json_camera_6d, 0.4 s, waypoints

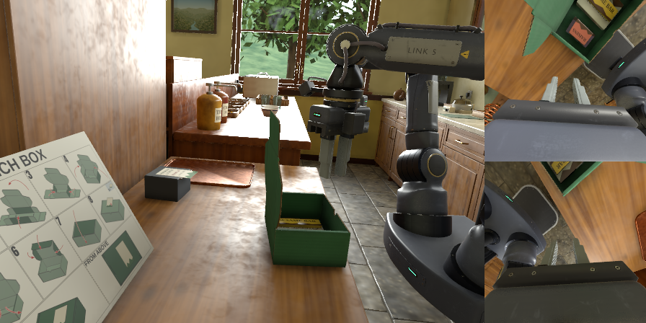R 284 -72 1040, -5 96 26, -85 -18 50, 30. L 172 16 682, -5 96 26, 85 -10 52, 30. Base. Camera 419, 5 -96 -26
{"right": {"position": [0.284, -0.072, 1.040], "rotation": [-0.528, 0.194, -0.827, -0.847, -0.180, 0.500], "gripper": 0.030}, "left": {"position": [0.172, 0.016, 0.682], "rotation": [-0.530, -0.251, 0.810, 0.846, -0.096, 0.524], "gripper": 0.030}, "base": [0.000, 0.000, 0.000]}

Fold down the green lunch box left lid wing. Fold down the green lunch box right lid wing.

{"right": {"position": [0.204, -0.078, 1.024], "rotation": [-0.340, 0.229, -0.912, -0.939, -0.130, 0.318], "gripper": 0.030}, "left": {"position": [0.096, -0.002, 0.680], "rotation": [-0.118, -0.264, 0.957, 0.992, 0.007, 0.125], "gripper": 0.030}, "base": [0.000, 0.000, 0.000]}
